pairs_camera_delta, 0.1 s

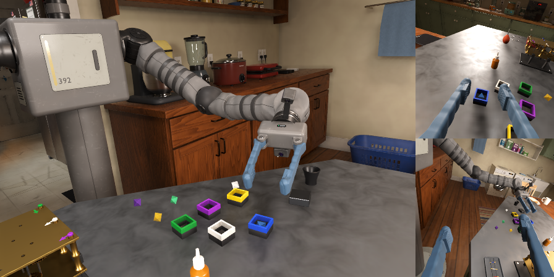R -442 -22 510, 81 6 58, 58 -26 -77, 124. L 109 79 511, -39 62 -68, -89 -8 44, 53. Camera 318, -7 -95 -30

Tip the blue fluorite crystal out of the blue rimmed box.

L: position x=-1 y=+7 z=-3
